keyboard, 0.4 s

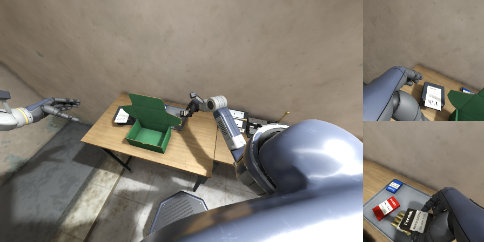R 35 558 486, -55 84 -6, 4 10 99, 25, tips 16 18 124, 15 71 125, 6 45 63, -11 42 56, -22 42 51. L -458 393 356, 67 67 32, 43 0 -90, 96, tips 15 12 123, 21 -106 124, 4 -106 125, -13 -107 122, -28 -104 102. Base. Camera 686, 0 80 60, 100 0 0

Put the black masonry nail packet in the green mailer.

R> d20 r49 s79 k4 l3 x16
